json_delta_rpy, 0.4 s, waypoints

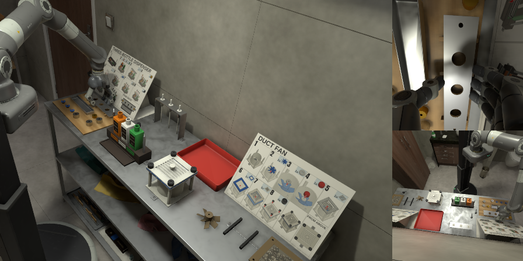R 694 -104 32, 0 0 -100, 76 -65 0, 51, tips 0 -38 175, 30 36 178, 0 36 178, -30 36 178. Base. Camera -779 -708 978, 82 2 -57, 11 -99 13

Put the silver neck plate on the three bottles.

{"arm": {"position": {"x": 0.2, "y": 0.0, "z": 18.6}, "grip": 0.23, "thumb": {"thumb_x": 0.0, "thumb_y": 19.7, "thumb_z": -4.9}, "index": {"index_x": 0.0, "index_y": -12.0, "index_z": -2.0}, "middle": {"middle_x": 0.0, "middle_y": -12.0, "middle_z": -2.0}, "ring": {"ring_x": 0.0, "ring_y": -12.0, "ring_z": -2.0}}}
